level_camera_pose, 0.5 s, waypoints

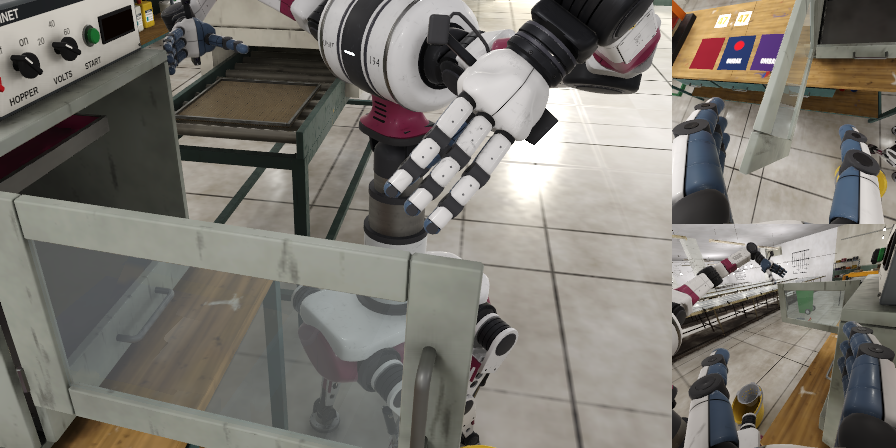R -260 310 1246, 40 7 -91, -92 3 -40, 126, tips 0 -75 145, 23 74 147, 0 74 147, -23 74 147. L 75 259 535, -67 72 -16, 7 28 96, 126, tips 0 76 145, 23 -74 147, 0 -74 147, -23 -74 147. Camera 742, 0 49 87, 100 0 0
R435578562540507409408503460126t500500500i500500500m500500500r500500500 L519565384433572484507528596126t500500500i500500500m500500500r500500500

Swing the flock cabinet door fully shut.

L518578372453585476529541587126
